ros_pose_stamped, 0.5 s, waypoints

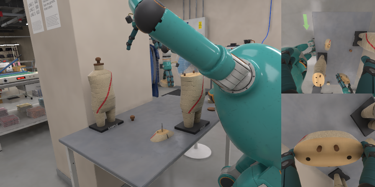R 501 -231 941, 1 0 -100, -61 80 -1, 126, tips 0 -88 137, 12 86 139, -12 87 138. L 428 204 1186, 0 0 -100, 97 -25 0, 126, tips 0 91 135, 12 -90 136, -12 -90 136. Base. Camera 12 935 1195, 50 -83 -24, -86 -50 -7
right_pose: {position: {x: 0.5009, y: -0.2312, z: 0.9413}, orientation: {x: -0.320, y: 0.947, z: -0.003, w: 0.004}}
right_gripper: {position: 0.1261}
right_thumb: {thumb_x: 0.0000, thumb_y: -0.0878, thumb_z: 0.1372}
right_index: {index_x: 0.0115, index_y: 0.0861, index_z: 0.1390}
right_middle: {middle_x: -0.0115, middle_y: 0.0874, middle_z: 0.1383}
left_pose: {position: {x: 0.4280, y: 0.2036, z: 1.1855}, orientation: {x: 0.790, y: 0.613, z: 0.000, w: 0.002}}
left_gripper: {position: 0.1261}
left_thumb: {thumb_x: 0.0000, thumb_y: 0.0915, thumb_z: 0.1346}
left_index: {index_x: 0.0115, index_y: -0.0900, index_z: 0.1365}
left_middle: {middle_x: -0.0115, middle_y: -0.0900, middle_z: 0.1359}
base: {forward: 0.0000, left: 0.0000, turn_left: 0.000}

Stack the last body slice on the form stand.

right_pose: {position: {x: 0.4057, y: -0.1566, z: 1.0394}, orientation: {x: -0.085, y: 0.996, z: 0.001, w: -0.002}}
right_thumb: {thumb_x: 0.0000, thumb_y: -0.0733, thumb_z: 0.1443}
right_index: {index_x: 0.0115, index_y: 0.0781, index_z: 0.1430}
right_middle: {middle_x: -0.0115, middle_y: 0.0744, middle_z: 0.1445}
left_pose: {position: {x: 0.4282, y: 0.2040, z: 1.1847}, orientation: {x: 0.790, y: 0.613, z: 0.000, w: 0.002}}
left_index: {index_x: 0.0115, index_y: -0.0898, index_z: 0.1365}
left_middle: {middle_x: -0.0115, middle_y: -0.0895, middle_z: 0.1366}
base: {forward: -0.0001, left: 0.0001, turn_left: 0.000}
